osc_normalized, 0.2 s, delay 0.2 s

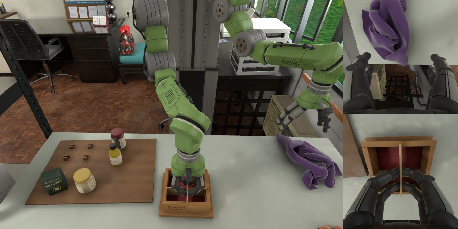R 591 -23 64, 0 0 -100, -1 100 0, 0, tips 19 -7 146, 18 8 146, -18 7 146, -18 -7 146. L 364 385 130, 0 0 -100, 0 -100 0, 126, tips 18 74 147, 18 -74 147, -18 -74 147, -18 74 147. Base. Camera 977 -35 645, -79 -6 -61, -6 100 -2

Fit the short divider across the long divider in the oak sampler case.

[0.001, 0.006, -0.032, 0.000, 0.000, 0.000, 1.00, 0.000, 0.000, 0.000, 0.000, 0.000, 0.000, 0.000, 0.000, 0.000, 0.000, 0.000, 0.000, 0.001, 0.002, -0.001, 0.000, 0.000, 0.000, -1.00, 0.000, 0.000, 0.000, 0.000, 0.000, 0.000, 0.000, 0.000, 0.000, 0.000, 0.000, 0.000, 0.000, 0.000, 0.000]
